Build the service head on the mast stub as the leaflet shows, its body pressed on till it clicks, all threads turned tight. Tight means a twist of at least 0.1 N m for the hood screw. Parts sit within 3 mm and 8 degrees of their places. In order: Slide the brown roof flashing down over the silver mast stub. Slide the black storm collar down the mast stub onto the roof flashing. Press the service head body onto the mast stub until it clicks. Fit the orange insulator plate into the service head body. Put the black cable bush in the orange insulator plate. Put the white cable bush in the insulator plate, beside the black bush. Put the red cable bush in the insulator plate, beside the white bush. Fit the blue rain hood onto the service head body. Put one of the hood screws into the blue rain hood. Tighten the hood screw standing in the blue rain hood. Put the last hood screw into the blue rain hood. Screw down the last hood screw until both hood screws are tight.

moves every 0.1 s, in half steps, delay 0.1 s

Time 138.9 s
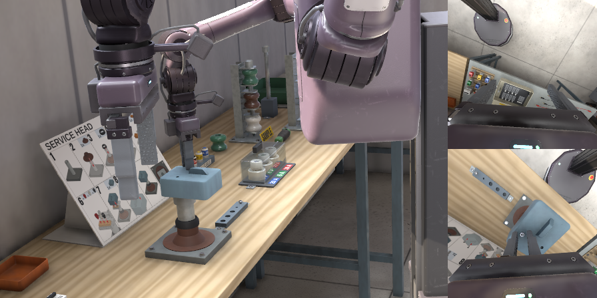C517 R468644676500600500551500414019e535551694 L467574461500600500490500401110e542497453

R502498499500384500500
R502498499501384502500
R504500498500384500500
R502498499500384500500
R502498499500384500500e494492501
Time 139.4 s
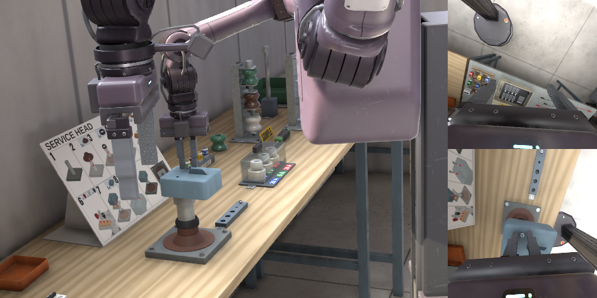C517 R468644675500600500600500496019e535550694 L468574461500600500490500401110e542497453

R502498499500384500500
R502498499501384502500
R503500501500384500500
R503500501500384500500
R502498499498384501500
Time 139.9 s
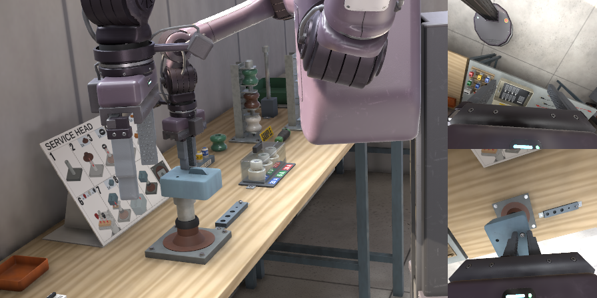C517 R468644676500600500548500588019e534549694 L468574461500600500490500401110e542497453

R502498499500384500500e498492501
R502498499500384500500
R502498499500384500500
R504500498500384500500
R502500499500384500500
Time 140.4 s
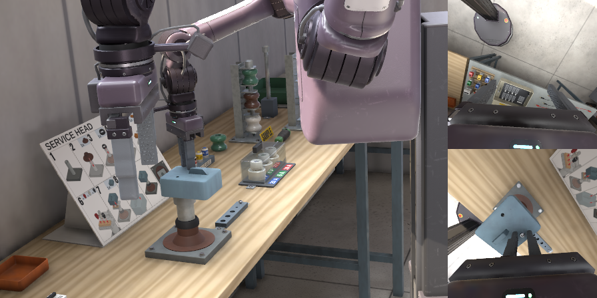C517 R468644675500600500435500576019e534548694 L467574461500600500490500401110e542497453

R503500501500384500500e494494501
R503500501500384500500
R502498499498410501500
R502500499500458500500
R502498499500490500500
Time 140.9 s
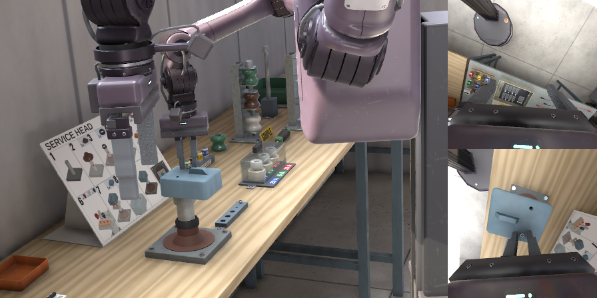C517 R468644676500600500400500502019e534547694 L467574461500600500490500401110e542497453

hold
hold
R502498499500500500481
hold
hold
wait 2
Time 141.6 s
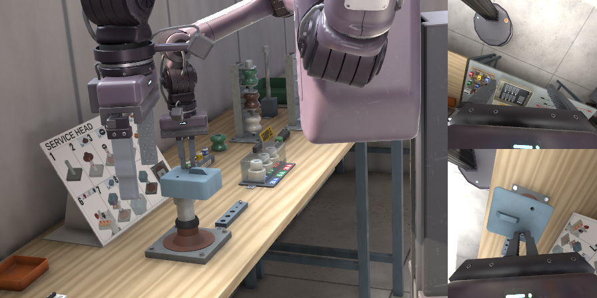C517 R468644676500600500400500500009e534547694 L468574461500600500490500401110e542497453

R502500499
R502500499501526502500
R502500499500574500500
R502500499500606500500
R502500499500614500500e497498499 Le496502500
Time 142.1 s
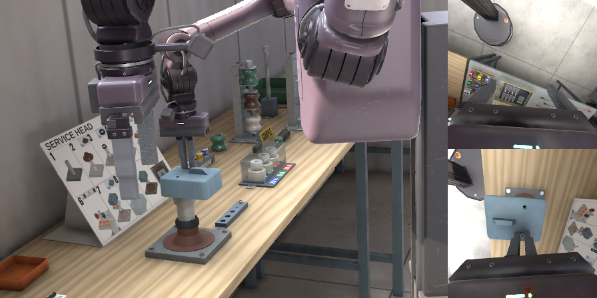C517 R468644676500600500411500546009e534548694 L468574461500600500490500401110e542497453

R502500499500616500500
R502500499500616500500
R502500499500616500500
R502500499500616500500
R502500499500618500500
